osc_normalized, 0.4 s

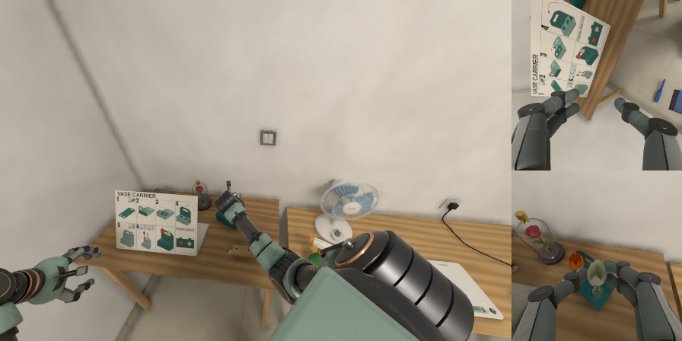R 665 -398 213, 61 -46 -65, -59 -81 3, 22, tips 0 -21 146, 12 17 146, -12 19 147. L 611 125 320, 48 -33 -81, -71 40 -58, 50, tips 0 34 145, 12 -33 146, -12 -33 146. Base. Head -43 35. Camera 119 -61 829, 60 -56 -58, -68 -73 0

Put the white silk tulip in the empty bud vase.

[0.022, -0.013, -0.216, 0.019, 0.023, -0.002, 0.72, 0.000, 0.000, 0.000, 0.000, 0.000, 0.000, 0.000, 0.000, 0.000, 0.000, 0.000, 0.000, 0.000, 0.000, 0.000, 0.22, 0.000, 0.000, 0.000, 0.000, 0.000, 0.000, 0.000, 0.000, 0.000, 0.000, 0.000, 0.000, 0.000, 0.000]
